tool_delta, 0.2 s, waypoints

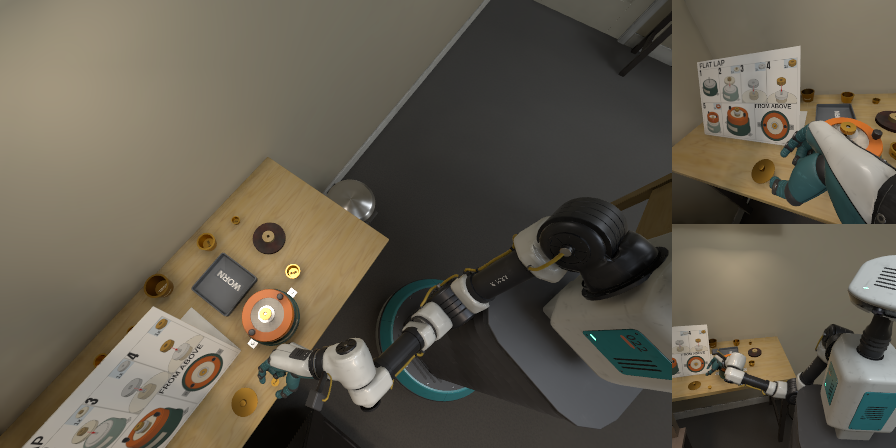R -126 790 -93, -44 69 -57, -79 0 61, 19, tips 15 23 124, 16 70 125, 6 43 75, -10 40 66, -22 39 60. Base. Camera 1792, 2 94 35, 100 -2 0

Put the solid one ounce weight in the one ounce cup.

R503502513498493501499t500500500i500501500m500500500r500500500l501500499 B500500500
